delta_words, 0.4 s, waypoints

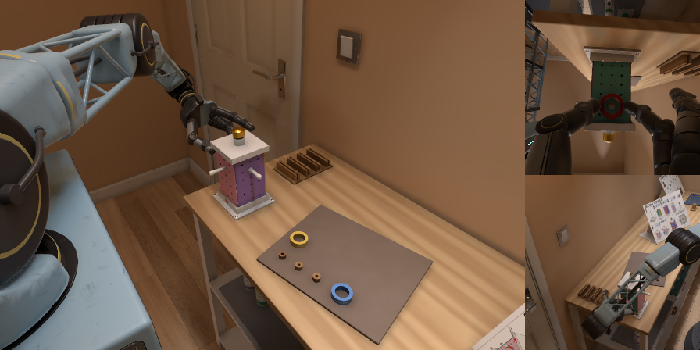R -140 515 906, 55 44 -71, 80 -2 60, 39, tips 0 -33 176, 30 101 173, 0 29 178, -30 102 173. Base. Camera 1474, -2 57 82, 100 3 0

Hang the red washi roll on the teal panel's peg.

R right 13 down 6 near 18 tipnear 1 tipright 1 close 15t500504499i500500500m500493499r500500500 B500500500
